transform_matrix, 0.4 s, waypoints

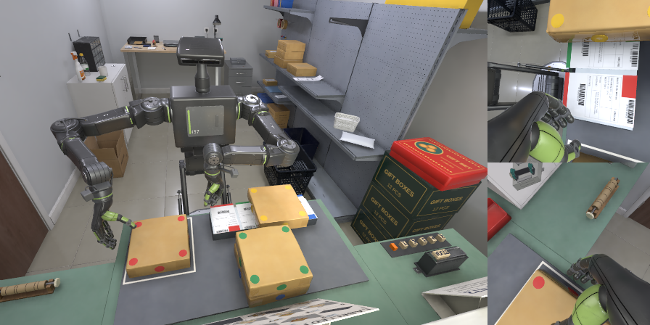R 490 -330 927, 27 64 -71, 21 -76 -61, 80, tips 15 -1 125, 21 94 126, 4 94 125, -13 95 122, -27 96 107. L 379 -26 916, 35 -47 -81, 57 -58 58, 28, tips 16 -28 123, 21 -71 125, 4 -72 125, -12 -73 122, -28 -74 109. Base. Camera 1087 -100 1612, -79 23 -57, 24 97 6
right matrix: 0.938 0.211 0.275 0.490 -0.017 -0.764 0.645 -0.330 0.346 -0.610 -0.713 0.927; gripper: 0.080; thumb: 0.015 -0.001 0.125; index: 0.021 0.094 0.126; middle: 0.004 0.094 0.125; ring: -0.013 0.095 0.122; little: -0.027 0.096 0.107
left matrix: 0.742 0.575 0.346 0.379 0.668 -0.580 -0.466 -0.026 -0.067 0.577 -0.814 0.916; gripper: 0.028; thumb: 0.016 -0.028 0.123; index: 0.021 -0.071 0.125; middle: 0.004 -0.072 0.125; ring: -0.012 -0.073 0.122; little: -0.028 -0.074 0.109
base: 0.000 0.000 0.000

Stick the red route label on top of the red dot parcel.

right matrix: 0.960 0.174 0.218 0.507 -0.010 -0.759 0.651 -0.336 0.279 -0.628 -0.727 0.946; middle: 0.004 0.095 0.125; ring: -0.012 0.094 0.122
left matrix: 0.421 0.806 0.416 0.334 0.845 -0.182 -0.502 0.022 -0.329 0.563 -0.758 0.911; gripper: 0.036; thumb: 0.015 -0.021 0.125; index: 0.021 -0.072 0.126; middle: 0.004 -0.073 0.126; little: -0.027 -0.075 0.109
